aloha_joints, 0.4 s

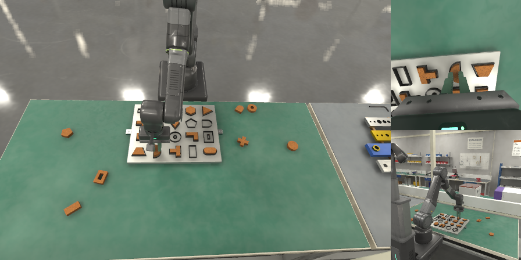R joints 7 38 94 0 48 -6, 509 -118 51, 0 0 -100, -1 -100 0, 13. Torso joints 422. Base. Camera 1004 -47 853, -59 9 -80, 6 100 7
[0.115, 0.662, 1.639, -0.004, 0.843, -0.106, 0.11, 0.422, 0.000, 0.000, 0.000]

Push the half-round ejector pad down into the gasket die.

[0.115, 0.693, 1.647, -0.003, 0.807, -0.107, 0.11, 0.421, 0.000, 0.000, 0.000]
